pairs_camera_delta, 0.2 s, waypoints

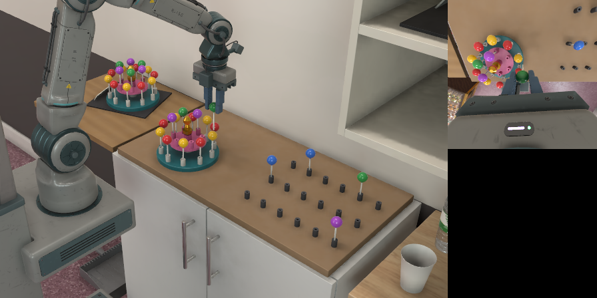R -27 -115 1624, -2 84 55, 78 36 -51, 26. Base. Camera 976, 1 -85 -53

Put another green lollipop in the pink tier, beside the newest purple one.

position x=-26 y=-16 z=+31 rotation rx=+0.3 ry=-0.5 rz=-0.3 grip=-5
